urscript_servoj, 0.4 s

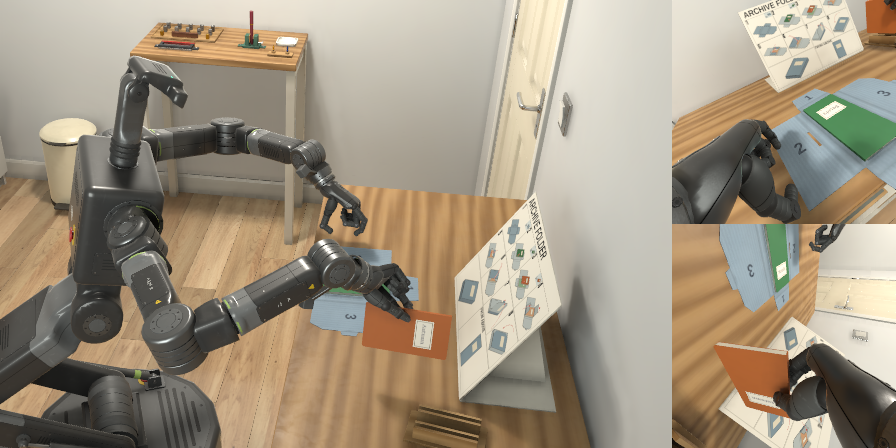R joints 128 88 -97 96 94 -55 -75, 557 -526 156, 62 -47 -62, 47 86 -18, 2, tips 15 37 124, 24 54 126, 6 54 125, -10 42 56, -22 41 51. L joints 94 24 -77 88 75 -53 36, 598 -53 40, -10 -34 -94, -83 55 -11, 35, tips 15 -12 111, 15 -81 112, 6 -44 74, -10 -40 66, -21 -39 60. Torso joints 142. Base. Camera 10 -1590 1098, 29 80 -53, 95 -32 5
servoj([2.2328, 1.5319, -1.6914, 1.6814, 1.6421, -0.9554, -1.3022]) # right
rq_move(251) # right
set_thumb([0.015, 0.037, 0.124]) # right
set_index([0.024, 0.054, 0.126]) # right
set_middle([0.006, 0.054, 0.125]) # right
set_ring([-0.010, 0.042, 0.056]) # right
set_little([-0.022, 0.041, 0.051]) # right
servoj([1.6423, 0.4184, -1.3368, 1.5321, 1.3018, -0.9191, 0.6339]) # left
rq_move(162) # left
set_thumb([0.015, -0.012, 0.111]) # left
set_index([0.015, -0.081, 0.112]) # left
set_middle([0.006, -0.044, 0.074]) # left
set_ring([-0.010, -0.040, 0.066]) # left
set_little([-0.021, -0.039, 0.060]) # left
set_torso([0.142])
set_base([0.000, 0.000, 0.0000])

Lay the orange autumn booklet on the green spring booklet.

servoj([2.2826, 1.4330, -1.7820, 1.9320, 1.4173, -0.9693, -0.9496]) # right
rq_move(255) # right
set_thumb([0.018, 0.057, 0.116]) # right
set_index([0.021, 0.043, 0.122]) # right
set_middle([0.005, 0.044, 0.120]) # right
set_ring([-0.010, 0.043, 0.056]) # right
set_little([-0.021, 0.041, 0.051]) # right
servoj([1.6390, 0.4175, -1.3429, 1.5283, 1.3020, -0.9123, 0.6325]) # left
rq_move(163) # left
set_thumb([0.015, -0.013, 0.111]) # left
set_middle([0.006, -0.044, 0.075]) # left
set_torso([0.143])
set_base([0.000, 0.000, -0.0001])
